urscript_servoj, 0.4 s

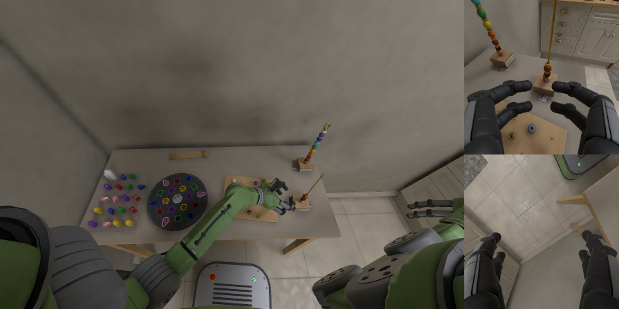R joints 63 5 78 25 127 139 4, 300 -634 219, 0 0 -100, 51 86 0, 126, tips 18 -74 147, 18 74 147, -18 74 147, -18 -74 147. L joints -37 -34 63 60 55 -52 52, 411 -200 117, 28 -80 -54, -94 -33 0, 28, tips 18 22 131, 18 -22 131, -18 -22 131, -18 22 131. Torso joints 775. Base. Camera 105 2 812, 58 4 -81, 6 -100 0
servoj([1.1040, 0.0867, 1.3630, 0.4442, 2.2107, 2.4276, 0.0752]) # right
rq_move(0) # right
set_thumb([0.018, -0.074, 0.147]) # right
set_index([0.018, 0.074, 0.147]) # right
set_middle([-0.018, 0.074, 0.147]) # right
set_ring([-0.018, -0.074, 0.147]) # right
servoj([-0.6465, -0.5912, 1.1015, 1.0473, 0.9667, -0.9075, 0.9020]) # left
rq_move(199) # left
set_thumb([0.018, 0.022, 0.131]) # left
set_index([0.018, -0.022, 0.131]) # left
set_middle([-0.018, -0.022, 0.131]) # left
set_ring([-0.018, 0.022, 0.131]) # left
set_torso([0.775])
set_base([0.000, 0.000, 0.0000])

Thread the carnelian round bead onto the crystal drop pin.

servoj([1.1040, 0.0858, 1.3637, 0.4448, 2.2104, 2.4275, 0.0753]) # right
servoj([-0.3915, -0.4405, 1.0336, 0.9425, 1.3772, -1.4064, 0.6059]) # left
rq_move(200) # left
